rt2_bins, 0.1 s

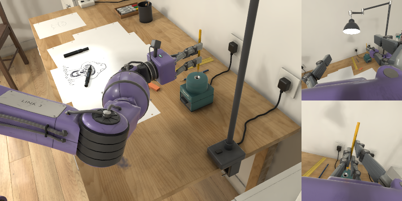R 615 -629 237, 75 -66 -1, -66 -75 0, 7. L 509 -111 533, 51 -86 -7, -86 -51 2, 128. Camera -174 -791 768, 67 29 -68, 33 -94 -8

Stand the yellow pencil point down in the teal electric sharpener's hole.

0 128 128 126 128 128 128 255 128 128 128 128 128 128 0
